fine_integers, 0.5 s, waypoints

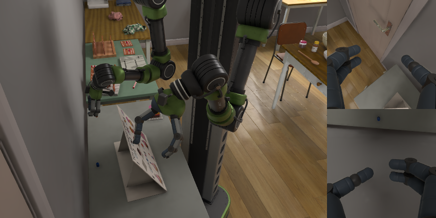R 367 -375 1084, 30 -16 -94, 55 83 4, 24, tips 0 -21 129, 12 20 131, -12 20 131. L 622 145 1352, 71 0 -71, 6 -100 6, 71, tips 0 44 145, 12 -44 146, -12 -44 146. Base. Camera 1041 443 1843, -68 -43 -59, -53 85 0
36664,-37550,108356,8186,26822,-905,2395,0,-2133,12907,1151,1975,13072,-1152,1968,13080,62234,14539,135219,28714,1287,11845,7074,0,4420,14498,1152,-4369,14565,-1152,-4357,14641,0,0,0

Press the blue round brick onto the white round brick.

36232,-37264,108602,8167,26778,-928,2376,0,-2140,12901,1152,2033,13064,-1152,2000,13074,61695,14898,135434,28682,1300,11870,7070,0,4399,14507,1151,-4356,14560,-1152,-4348,14648,1179,-880,123
